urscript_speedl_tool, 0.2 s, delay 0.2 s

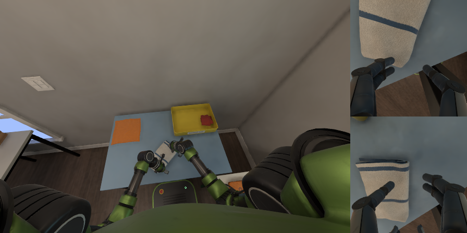R 4 921 284, 0 100 0, 83 0 -55, 59, tips 0 -39 145, 12 37 147, -12 37 147. L -105 920 153, 1 100 0, 90 -1 -43, 59, tips 0 39 145, 12 -37 146, -12 -37 147. Base. Head -8 56. Camera 1779, 0 83 56, 100 0 0

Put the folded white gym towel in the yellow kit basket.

speedl(in_tool([0.043, -0.055, 0.014, 0.08, -0.07, -1.27]), a=5) # right
rq_move(126) # right
set_thumb([0.000, 0.000, 0.000]) # right
set_index([0.000, 0.000, 0.000]) # right
set_middle([0.000, 0.000, 0.000]) # right
speedl(in_tool([0.034, -0.060, 0.016, -0.08, 0.06, -1.11]), a=5) # left
rq_move(126) # left
set_thumb([0.000, 0.000, 0.000]) # left
set_index([0.000, 0.000, 0.000]) # left
set_middle([0.000, 0.000, 0.000]) # left
set_base([0.000, 0.000, 0.00])
set_head([0.00, 0.00])
